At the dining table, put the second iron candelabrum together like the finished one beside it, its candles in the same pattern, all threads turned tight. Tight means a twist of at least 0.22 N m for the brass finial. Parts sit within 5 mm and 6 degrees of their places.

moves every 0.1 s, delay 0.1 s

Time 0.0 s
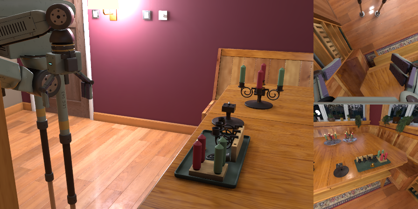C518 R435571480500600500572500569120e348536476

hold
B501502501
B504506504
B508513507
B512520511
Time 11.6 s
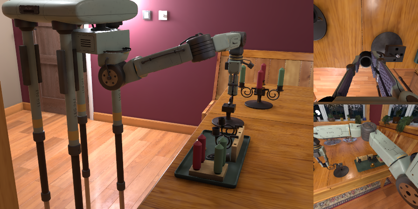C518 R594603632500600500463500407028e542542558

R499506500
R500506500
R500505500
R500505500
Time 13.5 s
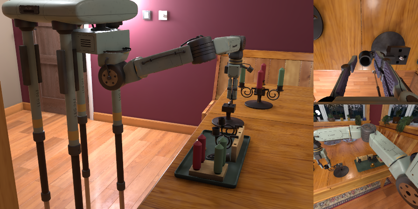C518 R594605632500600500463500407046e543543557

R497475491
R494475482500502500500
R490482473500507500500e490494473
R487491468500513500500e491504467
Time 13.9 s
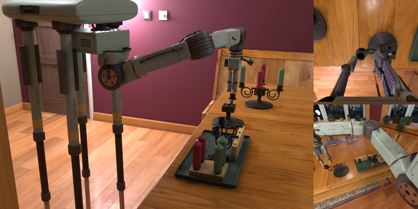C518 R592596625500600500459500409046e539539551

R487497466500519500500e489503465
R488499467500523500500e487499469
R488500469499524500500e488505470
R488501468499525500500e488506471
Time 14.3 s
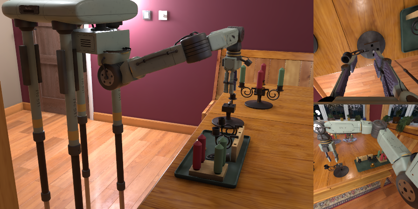C518 R586596612501600500433501426046e534540537

R488501469500524500500
R488501469500524500500
R488501470500523500500
R488501470500523500500e483505475
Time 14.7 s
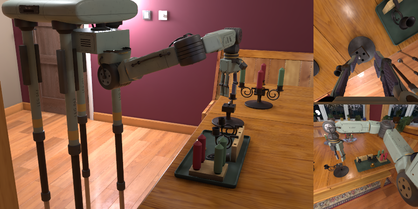C518 R581596599502600500412501453046e527539526

R488501469500524499500e483511473
R488502469500524499500e481506475
R489501469500524500500
R488501469500524500500
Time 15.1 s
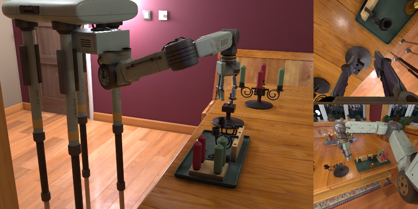C518 R576596584503600499401503490046e518541515

R488501469500524499500
R488501469500524499500
R488501469501524500500
R488504469501522500500
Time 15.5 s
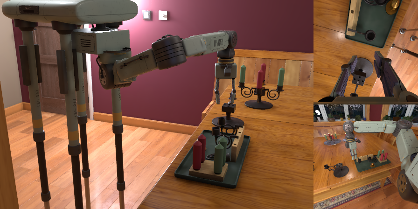C518 R570597571504600499403504525046e507538507

R489507472500516500500
R491509476500510500500
R494511485e489507490
R497511491500501500500e494508493
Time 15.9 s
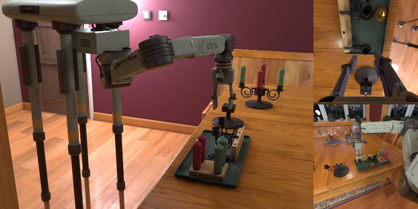C518 R567600563504600499407504537046e499539502

Re499504498
hold
hold
hold
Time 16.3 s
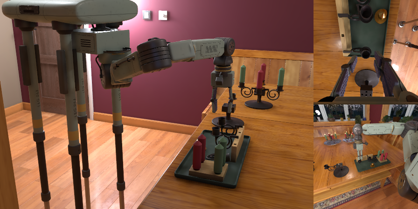C518 R567602562504600499407504537046e499540501

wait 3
R500507500
R500515499
R501522499
R501524499
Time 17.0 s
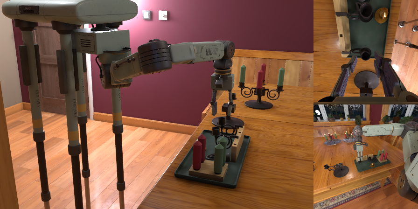C518 R567609562504600499407504537046e499542501

R501521499
R500514499
R500507500
hold
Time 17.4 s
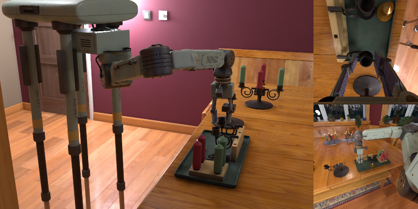C518 R567614562504600499407504537046e500545500

hold
R500500500499500500468
hold
hold
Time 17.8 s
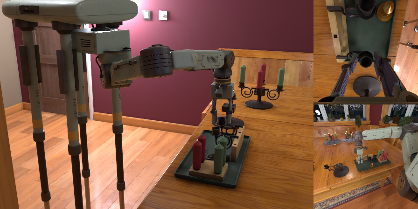C518 R567614562504600498407505536035e500545500

hold
hold
hold
hold
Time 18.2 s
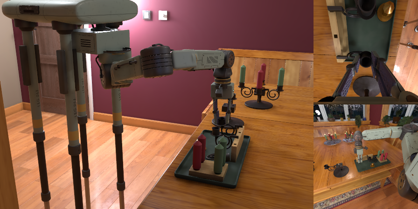C518 R567614562504600498407505536028e500545500

hold
hold
hold
R500494500
R500488500
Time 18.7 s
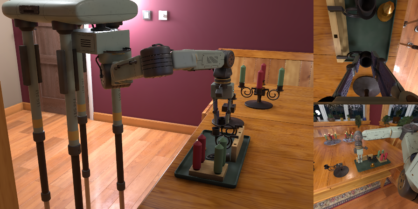C518 R567614562504600498407505536028e500544500

R500481500
R501476501
R504475503500494500500
R507477507500487500500
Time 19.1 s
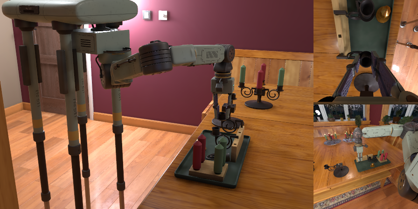C518 R568606562504600498407505536028e500541501

R510483510499477501500e513503506
R513488512499470501500
R514492512499467501500
R514492513499465500500
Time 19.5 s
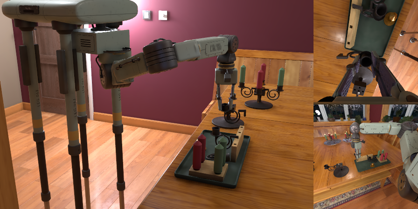C518 R573599567503600498400503495028e506542505

R514493514499465500500
R514494514499464501500
R514495513499465501500
R514495513499465500500
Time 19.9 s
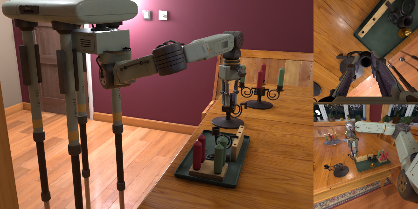C518 R578596572503600499412502453028e514545509

R515495514499465500500
R515496514499465500500
R515496514500465501500
R515496514500464501500e517509514
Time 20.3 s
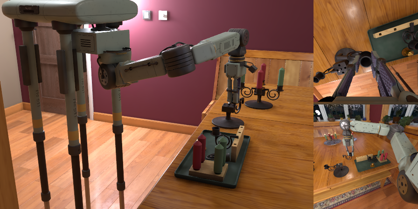C518 R584595577502600499446500416028e521547515

R514495514499465500500e517509515
R514496514499465500500e515506515
R515496514500464500500
R515497514500465500500
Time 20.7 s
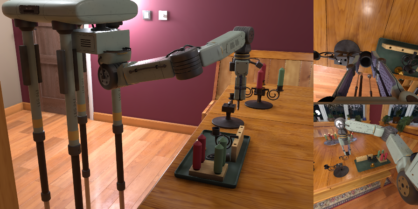C518 R590593583502600499494499400028e528550522

R514497514500465500500
R514497514500465500500
R515498514500464500500e511496518
R515499514500465500500e509492518
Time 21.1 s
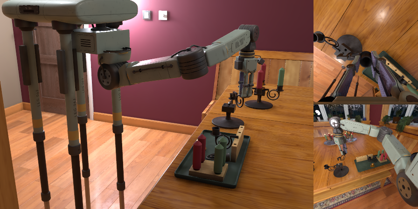C518 R596592589501600500543499410028e533550529

R515499514500465500500e509495518
R515500514500465500500
R514503514500468500500
R514506514500471500500
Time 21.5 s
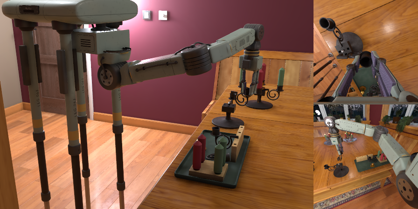C518 R603592595500600500584500446028e537550537

R513512512500480500500
R511517510500490500500
R506518506500496500500
R502514502
